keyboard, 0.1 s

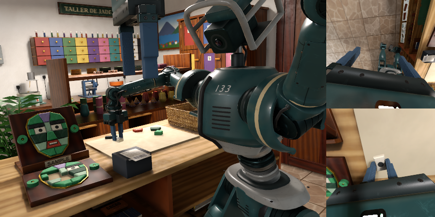R -233 355 1181, 1 100 0, 66 -1 75, 28. L -41 15 418, 0 100 0, -36 0 93, 110. Base. Camera 438, -1 19 98, 100 5 0

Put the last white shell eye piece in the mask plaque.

R> a12 s16 q4 x27
